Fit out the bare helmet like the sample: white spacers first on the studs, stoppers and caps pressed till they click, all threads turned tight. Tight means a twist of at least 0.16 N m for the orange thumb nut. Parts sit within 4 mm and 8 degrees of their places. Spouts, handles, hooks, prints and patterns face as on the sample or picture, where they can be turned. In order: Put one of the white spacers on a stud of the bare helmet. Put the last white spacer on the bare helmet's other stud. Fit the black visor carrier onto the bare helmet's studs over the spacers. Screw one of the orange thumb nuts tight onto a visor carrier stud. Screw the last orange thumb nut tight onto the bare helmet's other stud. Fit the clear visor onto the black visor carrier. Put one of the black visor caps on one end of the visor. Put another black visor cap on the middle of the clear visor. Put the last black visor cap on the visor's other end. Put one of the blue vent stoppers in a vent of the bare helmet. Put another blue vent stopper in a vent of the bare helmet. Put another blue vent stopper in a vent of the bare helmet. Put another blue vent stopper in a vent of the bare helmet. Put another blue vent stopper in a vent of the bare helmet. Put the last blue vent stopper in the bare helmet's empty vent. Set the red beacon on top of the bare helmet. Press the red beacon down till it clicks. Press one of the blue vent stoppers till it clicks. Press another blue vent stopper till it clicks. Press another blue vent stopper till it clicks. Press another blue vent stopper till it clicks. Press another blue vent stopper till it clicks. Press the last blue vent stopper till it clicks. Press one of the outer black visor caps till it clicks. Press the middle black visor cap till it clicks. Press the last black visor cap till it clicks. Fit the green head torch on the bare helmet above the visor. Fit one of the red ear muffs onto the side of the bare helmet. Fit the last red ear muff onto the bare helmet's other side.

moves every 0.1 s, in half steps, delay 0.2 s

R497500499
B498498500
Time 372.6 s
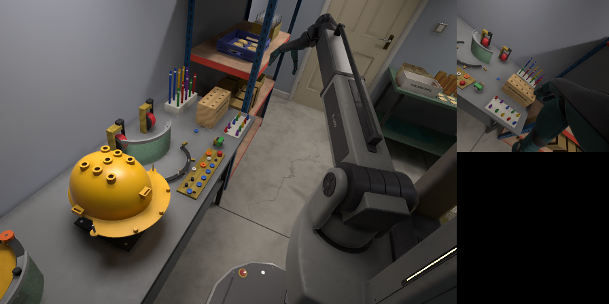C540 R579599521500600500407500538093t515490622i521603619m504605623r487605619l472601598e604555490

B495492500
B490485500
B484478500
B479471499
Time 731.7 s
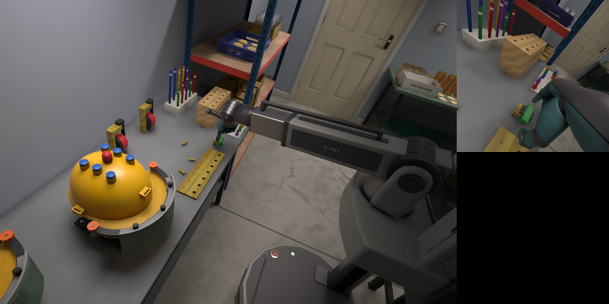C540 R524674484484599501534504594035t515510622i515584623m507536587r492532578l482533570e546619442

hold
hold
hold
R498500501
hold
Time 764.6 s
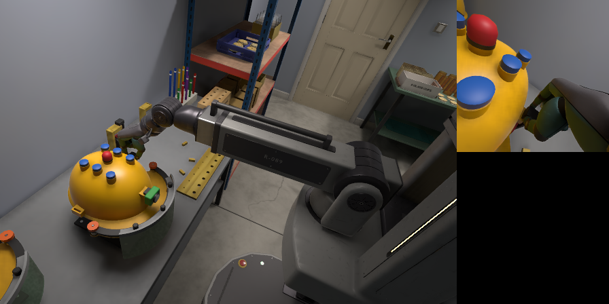C540 R448647400498600493407500537000t515533620i516564622m507532576r492529570l484529562e499596389

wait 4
Rt502514495i503484496l500500501
Rt501504499i501495499r500500499
Rt500499500i500501500r500500501l501500500
Rr500500501l501500500
Rt500499500r500500499
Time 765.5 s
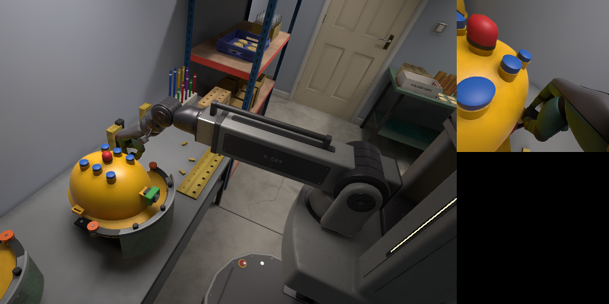C540 R448646400498600493407501537001t515531621i516565622m507532576r492529570l483529562e500596389

Ri500501500r500500499
Rt500497500i500503500
Rt500492500i499507500m500501503r500501502l500501503
Ri499507500r499502504l500501504
Rt500495501m500503506r499502505l499503506
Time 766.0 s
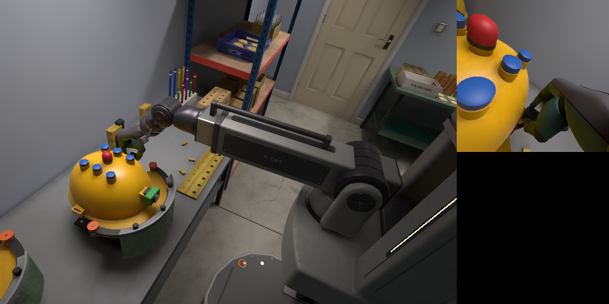C540 R448646400498600493407501537008t515527621i515569623m507532576r492529571l484529562e499596389

Ri500501501m500503506r499501503l499502505
Rm499503505r500501503
Rm499501503l500501502
Rm500501503l500501502
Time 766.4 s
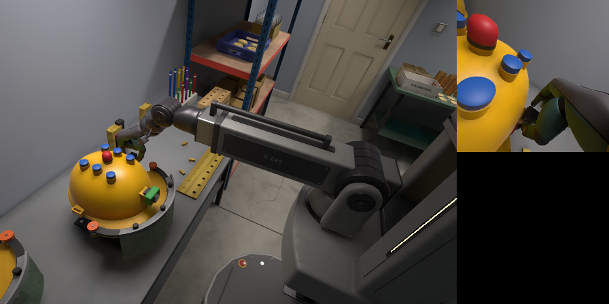C540 R448646400498600493407501537017t515522622i515573623m507535583r491531577l482531568e499596389

Rl500501502
R499498503m500501502
R501490502l500501501
R498480501499500498500
R494476501501500495500
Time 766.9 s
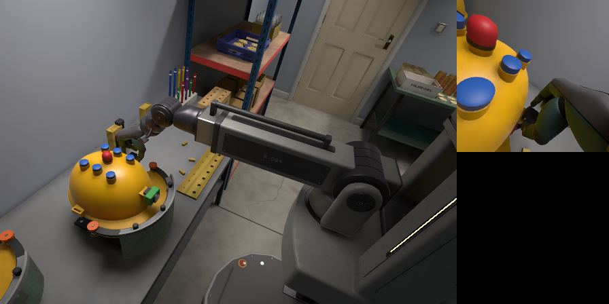C540 R448645400498600493407501537017t515522622i515573623m506536586r492531578l482532570e500595389

R487476505502500492500
R478486506503500489500
R472498507502500487500
R470504508502500487500
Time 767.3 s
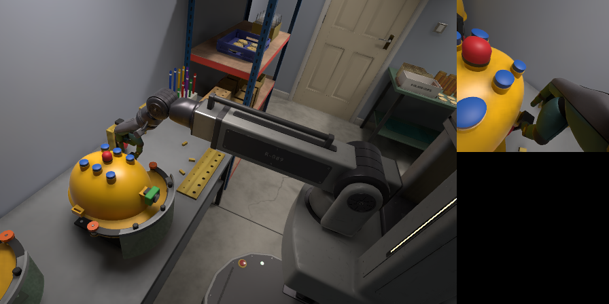C540 R446641401504600495407506537017t515522622i515573623m506536586r492531578l482532570e494590389

R475506508502500492500
R484504505
hold
R501500502
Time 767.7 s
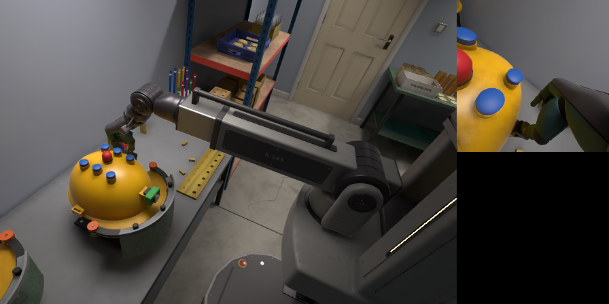C540 R441642402510599496408511537017t515522622i515573623m506536586r492531578l482532570e486590390

hold
R499500503499500498500
hold
R501502502
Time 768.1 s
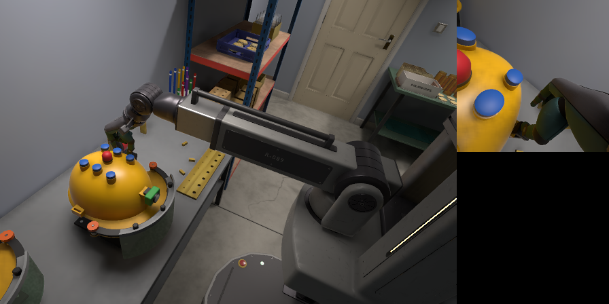C540 R441642402511599496408511537017t515522622i515573623m506536586r492531578l482532570e486590390

R501506502
R499508503
R499510503
R501510502
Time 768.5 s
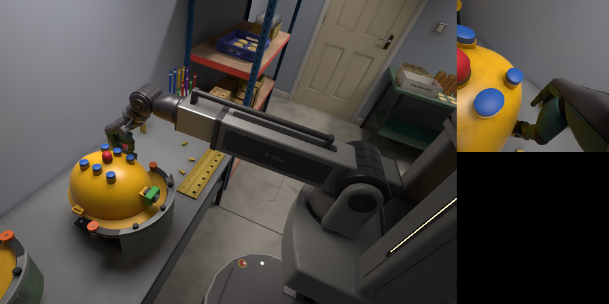C540 R441643402511599496408512537017t515522622i515573623m506536586r492531578l482532570e486590390

R501514502
R498518501
R498522501
R499526503
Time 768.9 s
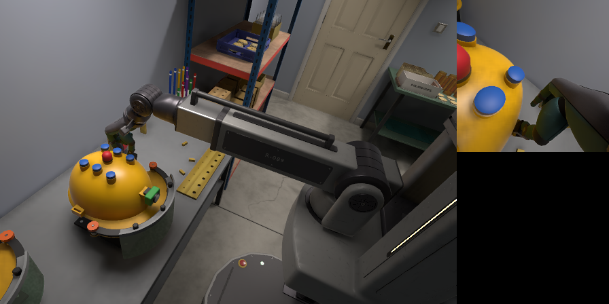C540 R441643402511599495408512537018t516521621i515573623m506536586r492531578l482532570e486591391

R498528504
R498530504t500504501
R499532503t500506501
R499536503t500508501
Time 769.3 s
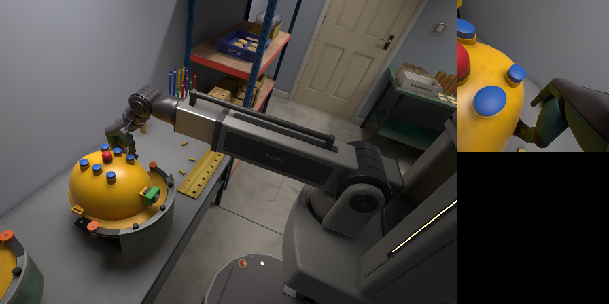C540 R441645402512599495408513537023t515517622i515573623m506536586r492531578l482532570e485592391

R497502502500500500500t500509501
R499502503502500503500t500510501
Rt501509500
hold
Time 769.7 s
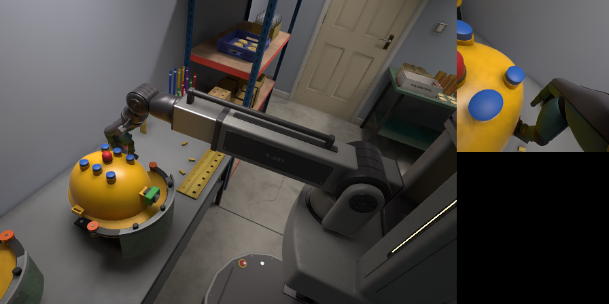C540 R441644402514599494408515537020t515519623i515573623m506536586r492531578l482532570e484591391

Rt500508500
Rt500508499
hold
R499502503503500505500t500507498
R499490503
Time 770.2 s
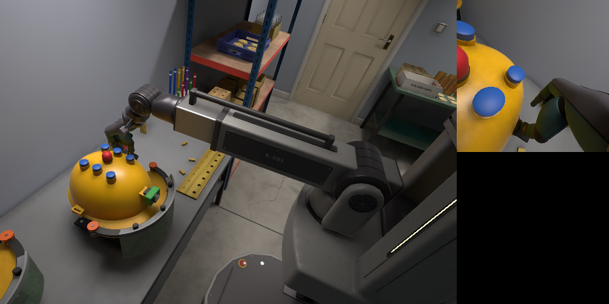C540 R441644402513599495408514537018t515522623i515573623m506536586r492531578l482532570e485591391

R498482504
R499476503t500498500
R501482502t500495501
hold
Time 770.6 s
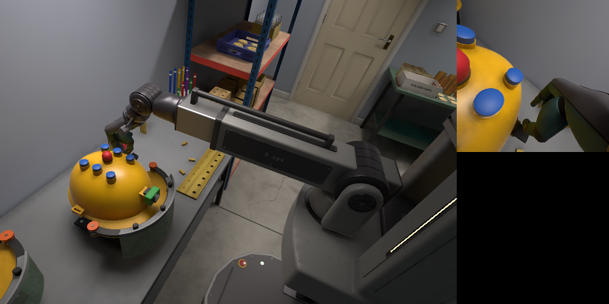C540 R441641402511599496408511537011t515528621i515573623m506536586r492531578l482532570e486588390

R498500501t500496500
Rt500498500
hold
hold
hold
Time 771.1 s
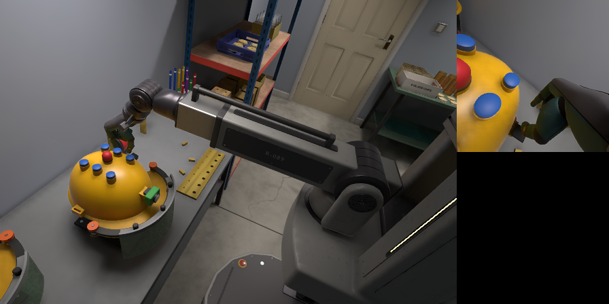C540 R441639402510599496408511537017t515522622i515573623m506536586r492531578l482532570e486588390

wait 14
R499504503
R499508503
R499510503
R500510500
R500510500
R501510502
